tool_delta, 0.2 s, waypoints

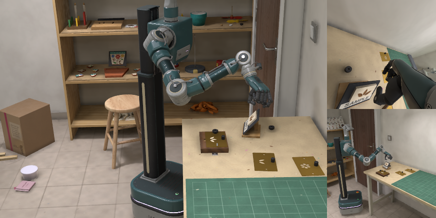R 387 830 1884, -14 97 -21, 69 -5 -73, 24, tips 17 20 106, 17 74 108, 7 44 74, -10 40 66, -21 39 60. Base. Camera 960, -1 40 92, 100 4 0

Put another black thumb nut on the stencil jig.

R590517518520462530499t500501500i500500499m500500499r500500500l500500500 B500500500
